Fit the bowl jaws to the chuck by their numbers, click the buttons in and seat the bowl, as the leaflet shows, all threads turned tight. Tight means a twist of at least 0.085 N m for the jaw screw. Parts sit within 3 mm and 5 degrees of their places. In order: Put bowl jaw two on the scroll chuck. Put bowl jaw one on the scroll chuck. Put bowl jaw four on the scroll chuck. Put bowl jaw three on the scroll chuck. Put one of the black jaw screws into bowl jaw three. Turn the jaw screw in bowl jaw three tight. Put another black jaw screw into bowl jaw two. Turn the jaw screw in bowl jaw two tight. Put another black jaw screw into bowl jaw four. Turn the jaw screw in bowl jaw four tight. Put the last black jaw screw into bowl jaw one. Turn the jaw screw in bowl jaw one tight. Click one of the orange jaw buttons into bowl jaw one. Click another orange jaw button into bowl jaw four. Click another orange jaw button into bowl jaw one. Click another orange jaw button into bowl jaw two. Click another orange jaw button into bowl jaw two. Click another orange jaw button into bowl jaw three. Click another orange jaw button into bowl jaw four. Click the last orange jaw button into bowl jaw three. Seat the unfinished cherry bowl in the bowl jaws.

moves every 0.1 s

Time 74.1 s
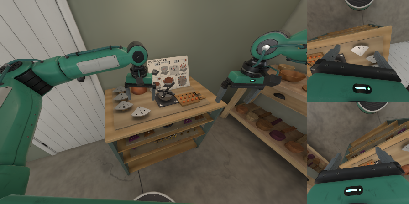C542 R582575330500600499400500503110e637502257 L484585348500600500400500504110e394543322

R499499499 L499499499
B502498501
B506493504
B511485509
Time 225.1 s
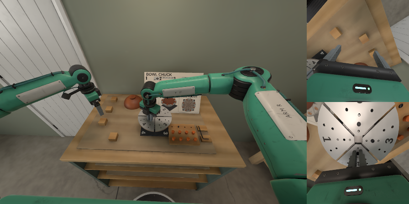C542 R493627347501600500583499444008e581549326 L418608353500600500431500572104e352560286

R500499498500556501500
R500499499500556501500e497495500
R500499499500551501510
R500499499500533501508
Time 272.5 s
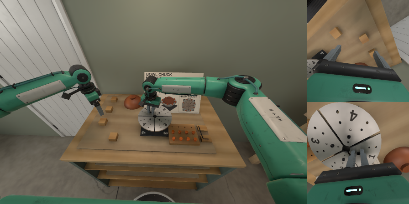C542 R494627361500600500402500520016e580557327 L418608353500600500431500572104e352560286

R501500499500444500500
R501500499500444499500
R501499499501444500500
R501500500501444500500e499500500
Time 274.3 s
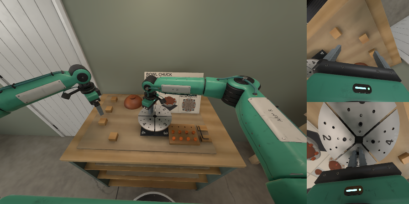C542 R494627362500600500447500415008e579558327 L418608353500600500431500572104e352560286

R501499499500544500500
R501499499500554501500
R501499499500556501500
R501498499500556500500
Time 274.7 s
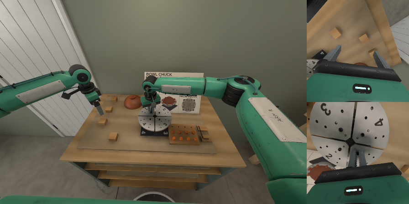C542 R494627362500600500404500473008e580557327 L418608353500600500431500572104e352560286

R501498499499555500500e498495500
R501498499499556501500
R501498499500557500500
R501498499500556500500
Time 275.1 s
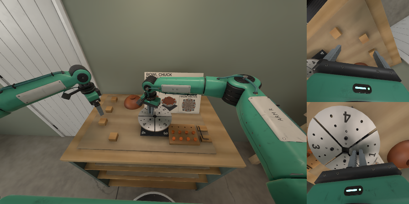C542 R494627362500600500415500553008e579556327 L418608353500600500431500572104e352560286

R501498499500555500500
R501498499500556500500
R501498499500556501500
R501498499500556501500
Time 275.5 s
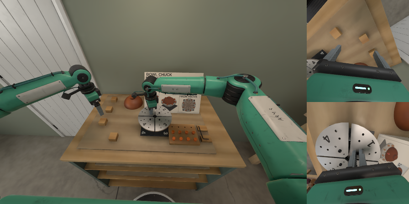C542 R494627361500600500482500598008e579556327 L418608353500600500431500572104e352560286

R501498499500556500500e497494500
R501498499499556500500
R501498499499556500500
R501498499500556500500
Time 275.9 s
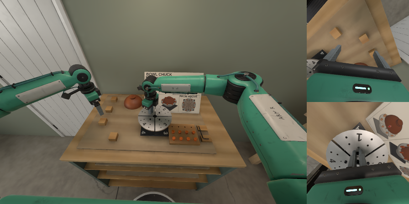C542 R494627362500600500561500579008e579553327 L418608353500600500431500572104e352560286

R501498499500556500500
R501498499500556501500
R501498499500555501500
R501498499500556501500
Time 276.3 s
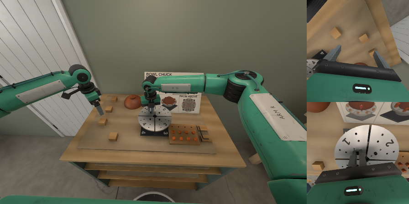C542 R494627362500600500600500509008e578552327 L418608353500600500431500572104e352560286

R501498499500557501500e498495500
R501498499500556500500
R500498499499555500500
R500498499499556501500
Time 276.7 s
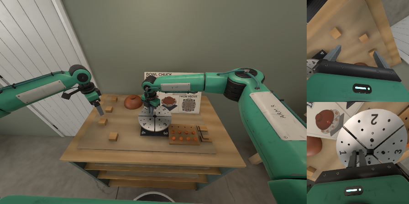C542 R494627362501600500573499432008e578550327 L418608353500600500431500572104e352560286

R500498499500556501500
R500498499500556501500e497494500
R500498499500553501510
R500498499500533500507
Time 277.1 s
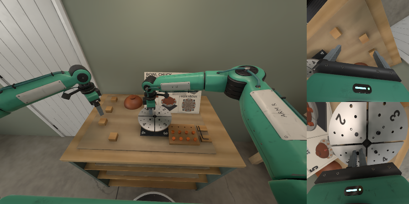C542 R494627362500600500500500400015e577548327 L418608353500600500431500572104e352560286

R501498499500512500500
hold
R502499499500496501500
R501499498500476500500
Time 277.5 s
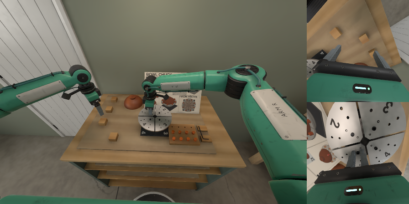C542 R494627362500600500492500400015e577547327 L418608353500600500431500572104e352560286

R501500498501456500500
R501500499501446500500
R501500499500444500500
R501499499500444500500
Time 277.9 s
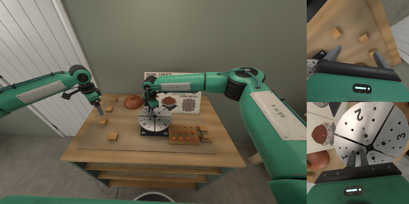C542 R494627362500600500561500420015e578550327 L418608353500600500431500572104e352560286

R501499499501444500500
R501499499501444500500
R501499498501444500500e500502500
R501499499501444500500
